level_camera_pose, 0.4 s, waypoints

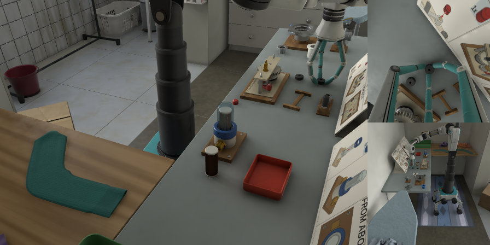R 428 542 1021, 0 100 0, -13 0 -99, 23, tips 0 -16 200, 16 10 199, -16 10 199. Base. Camera 1377, -3 56 83, 100 5 0
R607635505500600500487500401023t500500500i500500500m500500500 B500500500

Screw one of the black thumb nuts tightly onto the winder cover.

R607634505500600500488500401007t500514495i483489493m518490493
